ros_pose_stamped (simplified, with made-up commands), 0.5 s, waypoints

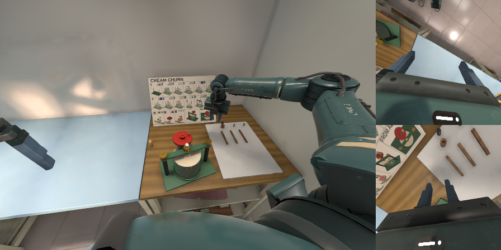R 519 -382 1001, 13 -15 -98, -76 -66 0, 31. L 338 214 1201, 0 0 -100, 0 100 0, 110. Base. Camera 106 -35 1411, 69 -31 -66, -42 -91 0
right_pose: {position: {x: 0.5192, y: -0.3820, z: 1.0014}, orientation: {x: 0.905, y: -0.413, z: 0.092, w: 0.041}}
right_gripper: {position: 0.0314}
left_pose: {position: {x: 0.3381, y: 0.2140, z: 1.2011}, orientation: {x: -0.001, y: 1.000, z: -0.001, w: 0.000}}
left_gripper: {position: 0.1100}
base: {forward: 0.0000, left: 0.0000, turn_left: 0.000}

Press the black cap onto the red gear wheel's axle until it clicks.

right_pose: {position: {x: 0.5899, y: -0.5075, z: 0.9315}, orientation: {x: 0.903, y: -0.417, z: 0.093, w: 0.045}}
left_pose: {position: {x: 0.3380, y: 0.2140, z: 1.2008}, orientation: {x: -0.001, y: 1.000, z: 0.000, w: 0.000}}
base: {forward: -0.0001, left: -0.0001, turn_left: 0.000}
